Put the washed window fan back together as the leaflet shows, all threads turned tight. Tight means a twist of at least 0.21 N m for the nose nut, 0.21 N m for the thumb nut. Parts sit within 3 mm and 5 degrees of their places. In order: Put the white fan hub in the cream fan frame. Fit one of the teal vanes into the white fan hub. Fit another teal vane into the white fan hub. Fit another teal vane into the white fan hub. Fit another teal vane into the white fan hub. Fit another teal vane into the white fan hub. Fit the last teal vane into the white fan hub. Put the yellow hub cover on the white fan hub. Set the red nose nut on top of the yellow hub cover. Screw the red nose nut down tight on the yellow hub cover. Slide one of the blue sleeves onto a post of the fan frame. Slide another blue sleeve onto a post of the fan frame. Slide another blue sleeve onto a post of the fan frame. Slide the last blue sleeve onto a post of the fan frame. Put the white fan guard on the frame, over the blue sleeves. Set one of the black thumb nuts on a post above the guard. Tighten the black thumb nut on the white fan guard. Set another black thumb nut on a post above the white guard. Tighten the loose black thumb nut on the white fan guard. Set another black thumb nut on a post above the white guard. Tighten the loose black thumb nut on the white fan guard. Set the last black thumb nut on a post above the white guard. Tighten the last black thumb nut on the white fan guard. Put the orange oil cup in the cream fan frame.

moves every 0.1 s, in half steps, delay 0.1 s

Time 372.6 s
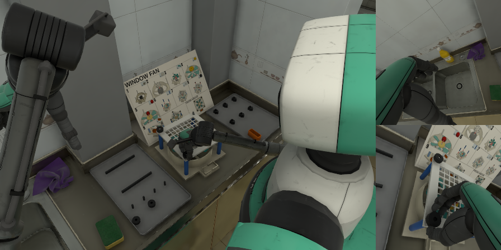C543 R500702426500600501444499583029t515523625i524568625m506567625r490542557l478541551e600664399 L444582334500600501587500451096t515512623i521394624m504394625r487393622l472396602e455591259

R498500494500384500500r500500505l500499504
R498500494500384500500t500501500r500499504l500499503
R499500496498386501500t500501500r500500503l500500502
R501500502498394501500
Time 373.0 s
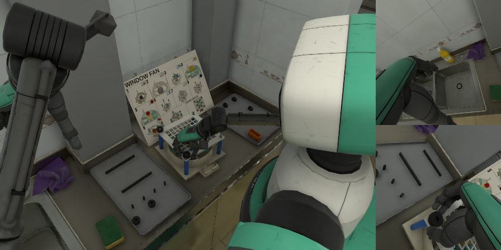C543 R500703425501600501403500524030t515523624i524569625m506569625r490541562l478540556e608651415 L444583334500600501587500451096t515512623i521394624m504394625r487393622l472396602e455591259

R502500506500404500500r500500502l501500502
R502500506500404500500r500500502
R501500504498400501500l500500502
R498500501499394502500t500505500i500496500m500496500r500499502l500499502
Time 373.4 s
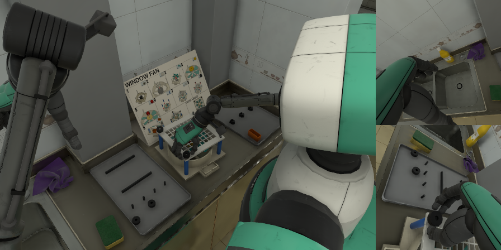C543 R501703426501600501416501446030t515524624i524569625m506569625r490541565l479540558e600639428 L444583334500600501587500451096t515512623i521394624m504394625r487393622l472396602e455591259

R498500499499390502500
R499498498500408500500i500496500m500496500l501500501
R499498498499450498500t500499500i500496500m500495500
Ri500498500
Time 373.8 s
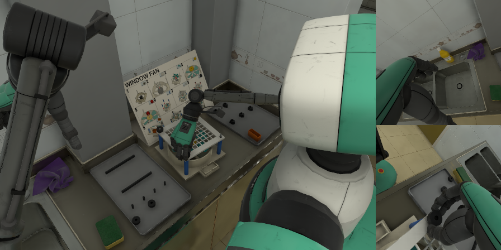C543 R500703426499600501461500408023t516526625i524565625m506565625r490540566l479539560e588642429 L443583334500600501587500451096t515512623i521394624m504394625r487393622l472396602e455591259

Rt500506499m500499500
R502498499500522500500t501513497i499498499m500499499r500500497l500500498
R501498502500566500500t501513497i499497499
R500498500498598501500m500497498r500500497l501500497
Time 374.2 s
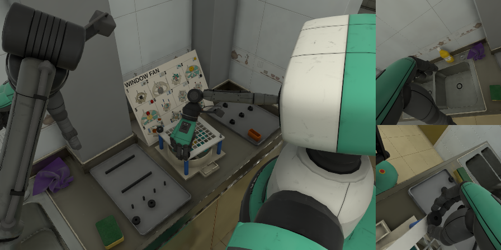C543 R500703426500600501452501412022t515527624i524564625m506564625r490540565l479539559e587643429 L443583334500600501587500451096t515512623i521394624m504394625r487393622l472396602e455591259

R501498498498608501500t502512497i499495499m500495498r500500497
R501498496498604501500t502514496i499494498m500494497r500500497l501500497e571488485
R499496496498598501500r500500497e555516469
R499496496498596501500r500500497l500500498
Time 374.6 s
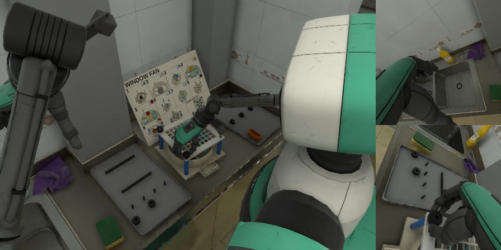C543 R501703426501600500405501470021t514528624i524564625m506565625r490540561l479539555e603639428 L444582334500600501587500451096t515512623i521394624m504394625r487393622l472396602e455591259

R499496496500602500500t504514497l500500498e525560438
R498496499501608502500r500501497l500500498
R499496502501614502500
R499496502500616500500t505514497l500501498
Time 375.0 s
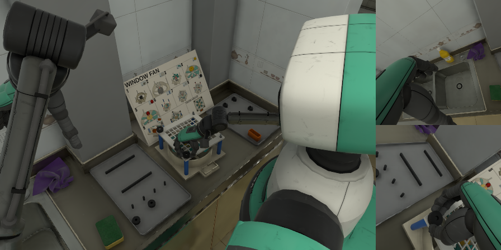C543 R501703425499600499409500543021t514528624i524564625m506565625r490541558l479539553e609650415 L444582334500600501587500451096t515512623i521394624m504394625r487393622l472396602e455591259

R499496502501616498500
R499498504501614498500t504513496r499501499l500501499
R499498504499614498500e395548423
R499498502499610498500t502511497i499495499m500496499l500501500
